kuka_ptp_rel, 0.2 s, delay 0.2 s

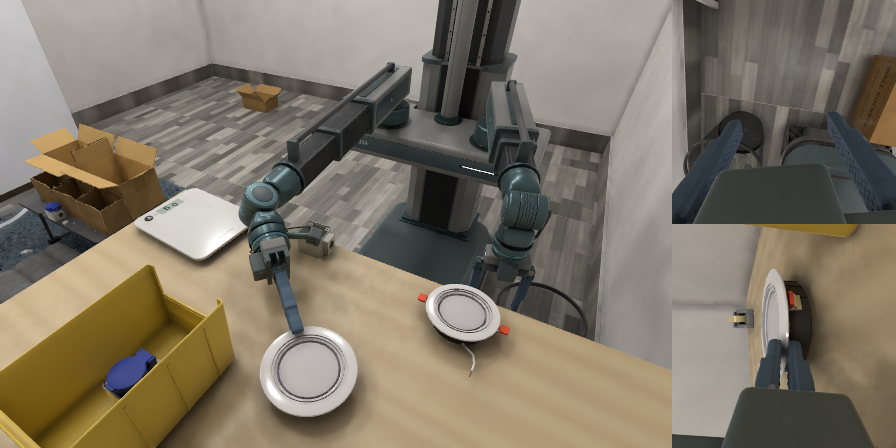R joints -4 159 146 66 -49 16, 898 58 778, 60 74 -31, -19 -24 -95, 6. L joints 15 29 73 0 -90 0, 536 300 614, 0 0 -100, 26 -97 0, 80. Torso joints 363. Camera 1187 304 1262, -68 -40 -61, -50 86 -1

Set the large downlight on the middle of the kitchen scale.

R: PTP_REL {A1 0.27, A2 -1.7, A3 -1.7, A4 5.99, A5 0.71, A6 -4.27}
R: GRIP(0.5)
